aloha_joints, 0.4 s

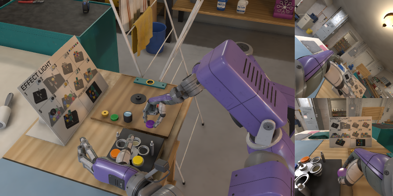R joints 134 68 -97 135 55 -59 107, 501 -131 109, 16 53 -83, 96 -28 0, 17, tips 15 25 124, 15 68 125, 6 44 63, -10 42 56. L joints 80 47 19 126 72 -81 97, 482 253 405, 47 -88 -8, -88 -47 -4, 96, tips 15 12 123, 21 -106 124, 4 -106 125, -13 -107 122. Torso joints 328. Base. Camera 210 722 986, 26 -72 -64, -94 -33 -1
[1.388, 0.827, 0.332, 2.202, 1.256, -1.417, 1.689, 1.00, 0.015, 0.012, 0.123, 0.021, -0.106, 0.124, 0.004, -0.106, 0.125, -0.013, -0.107, 0.122, 2.331, 1.182, -1.695, 2.354, 0.955, -1.024, 1.862, 0.17, 0.015, 0.025, 0.124, 0.015, 0.068, 0.125, 0.006, 0.044, 0.063, -0.010, 0.042, 0.056, 0.328, 0.000, 0.000, 0.000]

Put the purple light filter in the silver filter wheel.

[1.391, 0.828, 0.330, 2.201, 1.256, -1.417, 1.690, 1.00, 0.015, 0.012, 0.123, 0.021, -0.106, 0.124, 0.004, -0.106, 0.125, -0.013, -0.107, 0.122, 2.424, 0.899, -1.630, 2.311, 1.078, -1.116, 1.926, 0.02, 0.016, 0.043, 0.119, 0.018, 0.050, 0.120, 0.007, 0.044, 0.064, -0.010, 0.042, 0.056, 0.327, 0.000, 0.000, 0.000]
